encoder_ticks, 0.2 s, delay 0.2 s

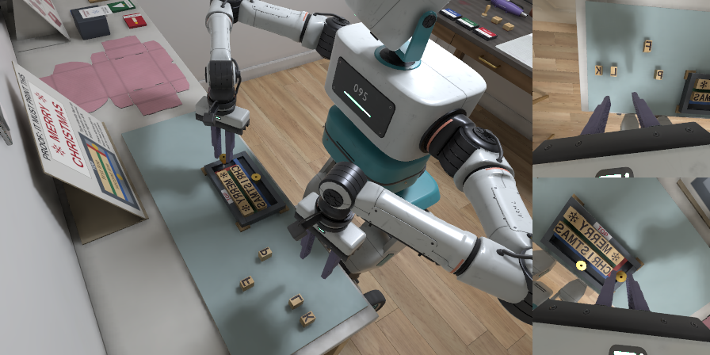R joints 101 44 -99 113 -83 86 -151, 414 -172 875, 0 0 -100, 62 -78 0, 24. L joints 106 58 -97 122 -79 91 -101, 375 233 911, 0 0 -100, 27 -96 0, 51. Torso joints 288. Base. Camera 692 503 1626, -35 -56 -75, -88 47 7
3197,2547,919,3330,1103,3021,334,24,3250,2708,950,3435,1148,3087,899,51,288,0,0,2048

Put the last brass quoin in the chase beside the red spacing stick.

3180,2546,910,3331,1082,3006,336,22,3251,2707,949,3434,1148,3088,900,51,288,0,0,2048
